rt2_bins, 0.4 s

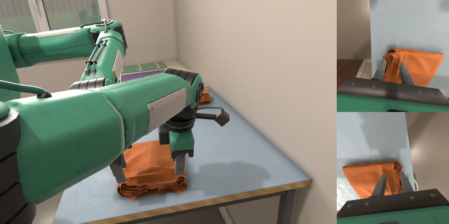R 574 -215 81, -4 20 -98, -13 -97 -19, 36. L 435 -197 81, 9 18 -98, 11 98 19, 35. Base. Camera 475 -685 428, 17 90 -40, 97 -22 -9

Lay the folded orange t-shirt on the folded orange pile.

0 128 128 134 121 130 128 171 128 128 133 120 130 128 172 128 128 128
